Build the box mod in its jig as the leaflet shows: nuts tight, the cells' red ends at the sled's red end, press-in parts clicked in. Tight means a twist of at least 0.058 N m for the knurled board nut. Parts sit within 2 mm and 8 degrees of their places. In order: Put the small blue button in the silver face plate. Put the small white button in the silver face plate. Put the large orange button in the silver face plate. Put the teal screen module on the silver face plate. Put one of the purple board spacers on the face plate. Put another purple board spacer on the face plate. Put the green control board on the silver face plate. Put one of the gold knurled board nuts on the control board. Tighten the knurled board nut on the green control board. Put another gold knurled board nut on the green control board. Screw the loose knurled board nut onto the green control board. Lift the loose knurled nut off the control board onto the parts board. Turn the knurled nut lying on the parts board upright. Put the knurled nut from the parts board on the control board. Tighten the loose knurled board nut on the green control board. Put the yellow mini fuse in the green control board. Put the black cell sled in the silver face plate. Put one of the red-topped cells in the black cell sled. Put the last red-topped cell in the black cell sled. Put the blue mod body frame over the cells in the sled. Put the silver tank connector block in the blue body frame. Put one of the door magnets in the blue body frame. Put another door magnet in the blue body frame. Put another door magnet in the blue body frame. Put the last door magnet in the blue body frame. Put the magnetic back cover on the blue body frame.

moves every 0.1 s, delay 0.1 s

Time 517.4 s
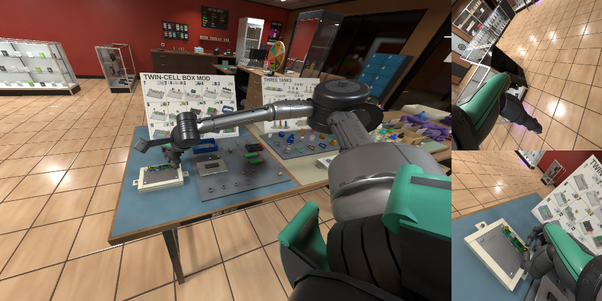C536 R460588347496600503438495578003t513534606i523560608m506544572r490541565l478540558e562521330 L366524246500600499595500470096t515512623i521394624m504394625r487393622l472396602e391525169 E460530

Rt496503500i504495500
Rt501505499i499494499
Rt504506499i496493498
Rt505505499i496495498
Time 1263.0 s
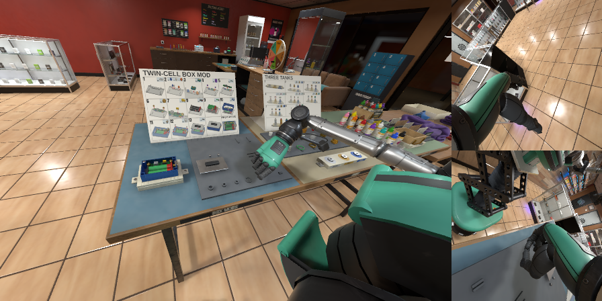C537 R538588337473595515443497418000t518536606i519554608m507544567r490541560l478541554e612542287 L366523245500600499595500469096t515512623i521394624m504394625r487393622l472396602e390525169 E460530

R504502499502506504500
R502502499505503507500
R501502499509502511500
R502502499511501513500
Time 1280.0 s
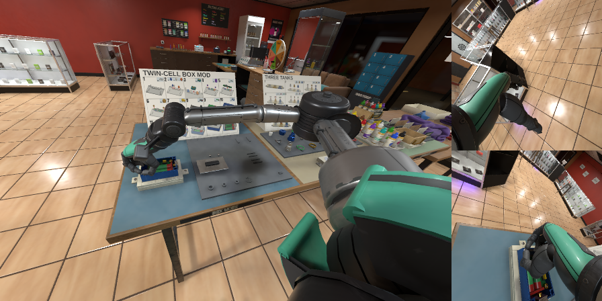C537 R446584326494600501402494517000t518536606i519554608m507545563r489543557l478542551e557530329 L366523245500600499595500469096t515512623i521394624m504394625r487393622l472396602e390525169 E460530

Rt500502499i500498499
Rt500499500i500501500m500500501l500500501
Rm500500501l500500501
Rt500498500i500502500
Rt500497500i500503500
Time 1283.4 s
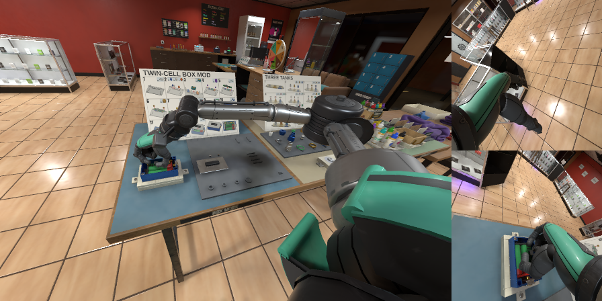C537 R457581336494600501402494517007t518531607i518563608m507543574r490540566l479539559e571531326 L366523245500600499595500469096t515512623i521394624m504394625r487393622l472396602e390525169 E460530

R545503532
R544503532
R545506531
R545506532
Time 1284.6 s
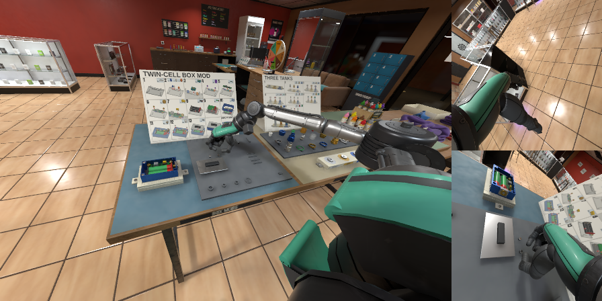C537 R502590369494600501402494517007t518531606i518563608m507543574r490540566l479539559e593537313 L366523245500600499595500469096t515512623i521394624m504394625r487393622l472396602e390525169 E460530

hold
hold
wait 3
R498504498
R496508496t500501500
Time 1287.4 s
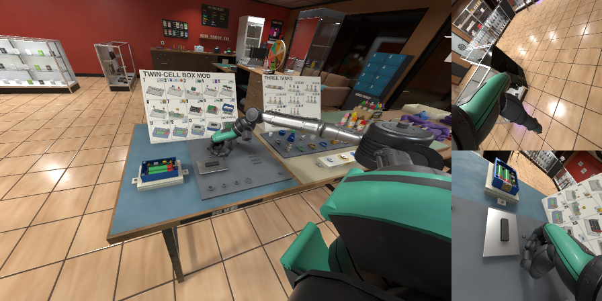C537 R501594368494600501402494518000t518536606i519554608m507544568r490540560l479539554e592537313 L366523245500600499595500469096t515512623i521394624m504394625r487393622l472396602e390525169 E460530

R492488496
R484485491m500501498l500501498
R472484485
R465484481m500501498r499501499l500501499
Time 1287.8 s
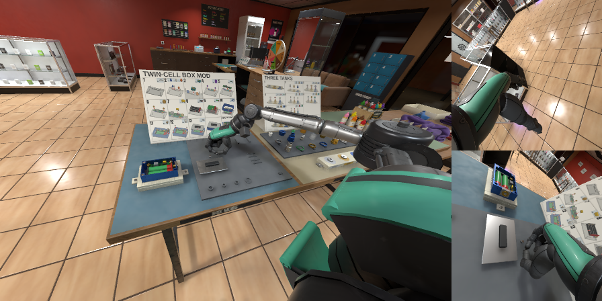C537 R498590366494600501402494517000t518536606i519554608m507544565r490541557l479541552e591537314 L366523245500600499595500469096t515512623i521394624m504394625r487393622l472396602e390525169 E460530

R460485479
R459486479e481493514
R458489478r500502499e477490515
R459490478
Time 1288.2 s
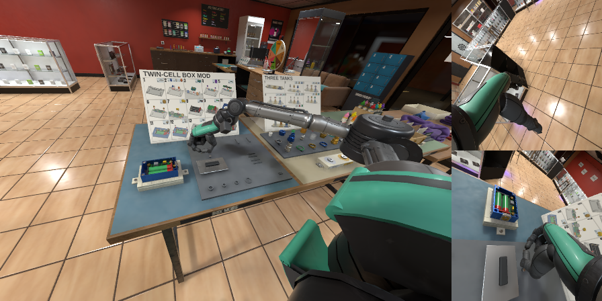C537 R482584358494600501402494517000t518536606i519554608m507545563r490542556l478542551e585535319 L366523245500600499595500469096t515512623i521394624m504394625r487393622l472396602e390526169 E460530

R463493480
R469496483
R478501487
R486503492
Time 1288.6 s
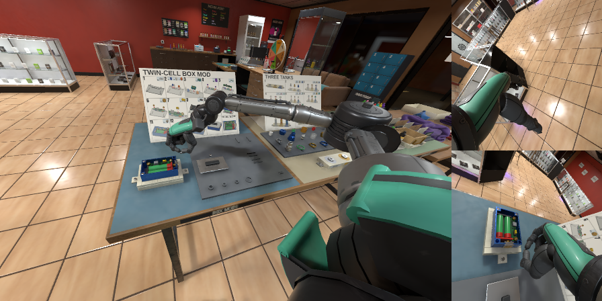C537 R467580349495600501402495518000t518536606i519554608m507545563r490543556l478542551e575531324 L366522245500600499595500469096t515512623i521394624m504394625r487393622l472396602e390525169 E460530

R494502496
R498501499
hold
hold
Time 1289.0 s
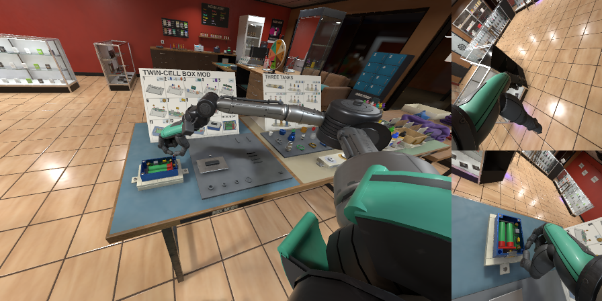C537 R463581347494600501402494517000t518536606i519554608m507545563r490543556l478542551e572531325 L366523245500600499595500469096t515512623i521394624m504394625r487393622l472396602e390525169 E460530

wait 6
R499500500
R499501500
hold
R500502500
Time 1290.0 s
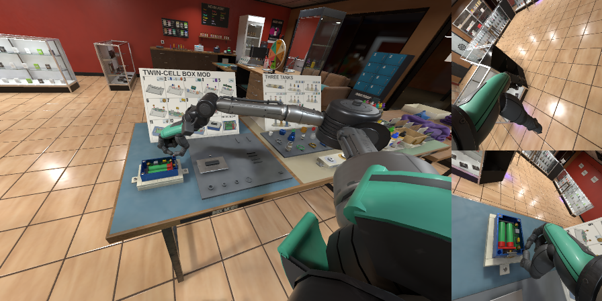C537 R463582347494600501402494517000t518536606i519554608m507545563r490543556l478542551e572531325 L366523245500600499595500469096t515512623i521394624m504394625r487393622l472396602e390525169 E460530

hold
R500502499
hold
R501502500
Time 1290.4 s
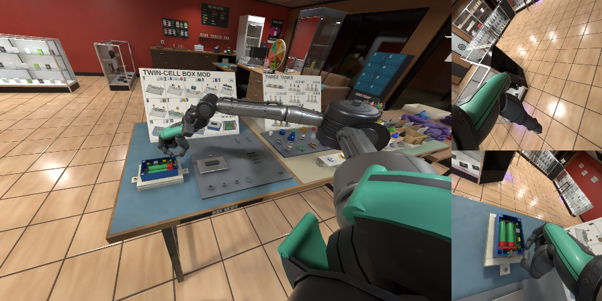C537 R463583347494600501402494517000t518536606i519554608m507545563r490543556l478542551e572531325 L366523245500600499595500469096t515512623i521394624m504394625r487393622l472396602e390525169 E460530

R501502500
R500502500
R500503500
R500503500
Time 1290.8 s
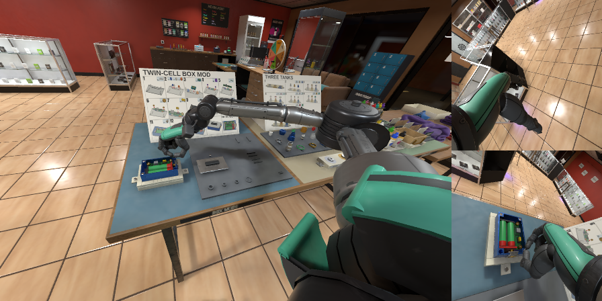C537 R463584347494600501402494517000t518536606i519554608m507545563r490543556l478542551e572532325 L366523245500600499595500469096t515512623i521394624m504394625r487393622l472396602e390525169 E460530

R500502500
hold
hold
Rt500503499i500497498
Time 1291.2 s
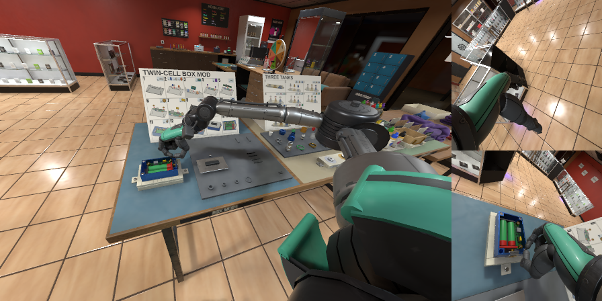C537 R463584347494600501402494518000t518536606i519554608m507545563r490543556l478542551e572532325 L366523245500600499595500469096t515512623i521394624m504394625r487393622l472396602e390525169 E460530

Rt500501500i500499500
Rt500499500i500501500
R501501500t500498500i500502500
Rt500497500i500503500
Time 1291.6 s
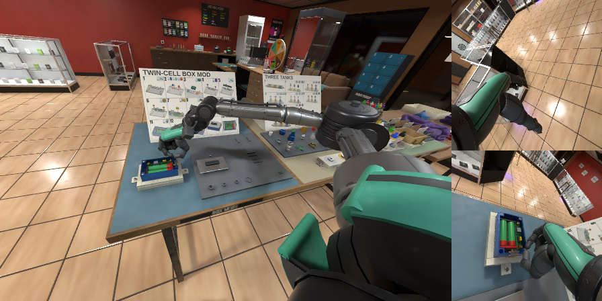C537 R463584347494600501402494517000t518536606i519554607m507545563r490543556l478542551e572532325 L366523245500600499595500469096t515512623i521394624m504394625r487393622l472396602e390525169 E460530

R500501500t500496501i500504500
Rt500495501i499505501
Rt500495501i499505501
hold
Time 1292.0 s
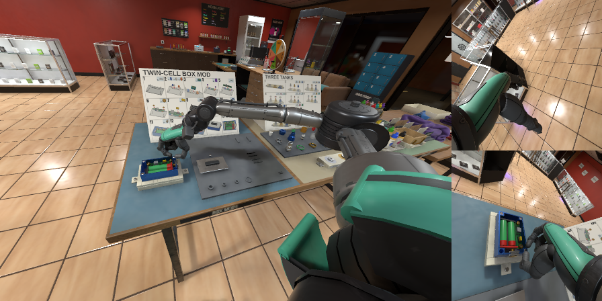C537 R463584347494600501402494517005t518531606i519558607m507545563r490543556l478542551e572532325 L366523245500600499595500469096t515512623i521394624m504394625r487393622l472396602e390525169 E460530

Ri500503501
Rt500500501i499503501m500499511r500497510l501497508
Rt500501500i499500500
Rt500503499i500497499m500499507r500498506l500499505
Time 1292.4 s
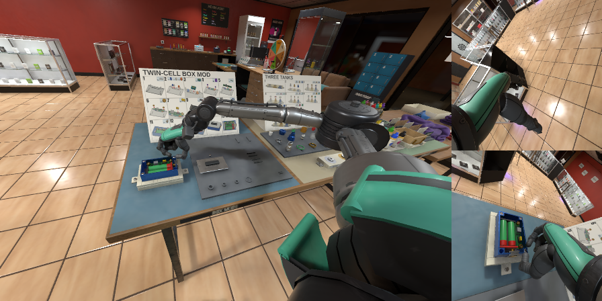C537 R463584347494600501402494517006t518531606i518560608m507543568r490541561l479539555e572532325 L366523245500600499595500469096t515512623i521394624m504394625r487393622l472396602e390525169 E460530

R500498500t500505498i501494498m500500498r500501498l500501498
R500494500t501505498r500500497
R497492500t500500501i500503501m499500502r500500502l500500502
R492496499i499505502m499500502r500499503l501499503
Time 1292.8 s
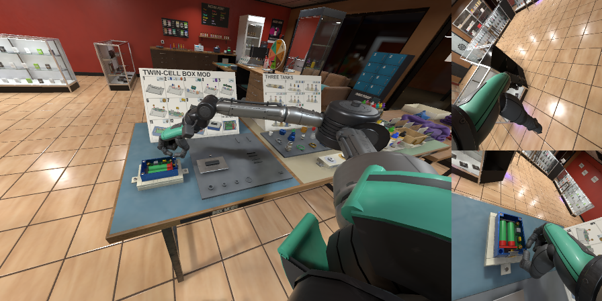C537 R463583347494600501402494518000t518535604i519556606m507543570r490540563l479540556e572532325 L366523245500600499595500469096t515512623i521394624m504394625r487393622l472396602e390525169 E460530

R491499499m500500502r500500502
R494501500m500500502r500500502l500500501
Rr500500501
hold
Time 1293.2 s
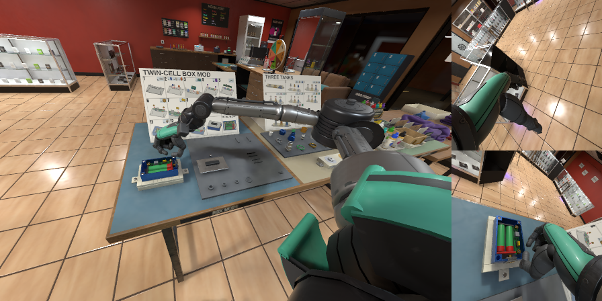C537 R460583347494600501402494518004t518533606i518560608m506543573r490540566l479539559e570531326 L366523245500600499595500469096t515512623i521394624m504394625r487393622l472396602e390525169 E460530

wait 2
R500499499
R500500499
R500502500
R500504500
R500505500
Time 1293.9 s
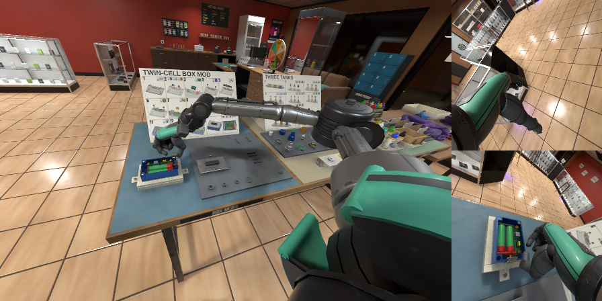C537 R460583347494600501402494518004t518533606i518561608m506543574r490540566l478539559e569532326 L366523245500600499595500469096t515512623i521394624m504394625r487393622l472396602e390525169 E460530

R500504500
hold
R501502500
hold
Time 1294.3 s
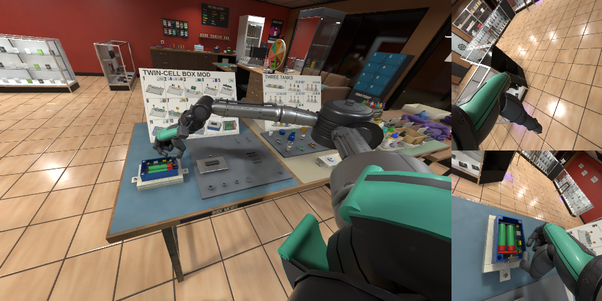C537 R460584347494600501402494517004t518533606i518561608m506543574r490540566l478539559e569532326 L366523245500600499595500469096t515512623i521394624m504394625r487393622l472396602e390525169 E460530

Rt500499501
R501500500
R501497500t500498501i500502500
R507494503500497500500t500497501
R515493509500493500500
R529496517500490500500t500499500
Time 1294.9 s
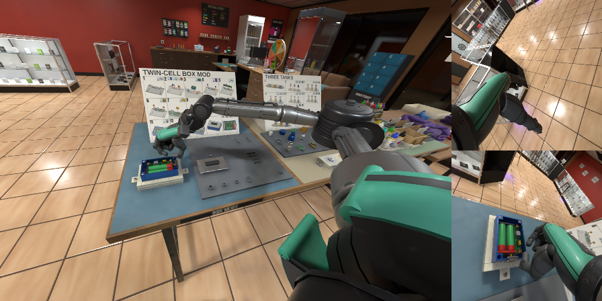C537 R461583347494600501401494516006t518532607i518562608m506543574r490540566l478539559e570532326 L366523245500600499595500469096t515512623i521394624m504394625r487393622l472396602e390525169 E460530

R541501523500488500500
R548506527500487500500
R548509527499487500500
R544510525499488500500
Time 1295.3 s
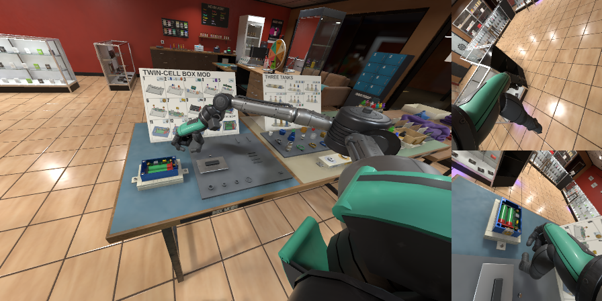C537 R476583356494600501400494500007t518531607i518563608m506543574r490540566l478539559e579534322 L366523245500600499595500469096t515512623i521394624m504394625r487393622l472396602e390525169 E460530

R537511521500489500500
R527511515500491499500
R517510510500493499500
R508506505500496500500
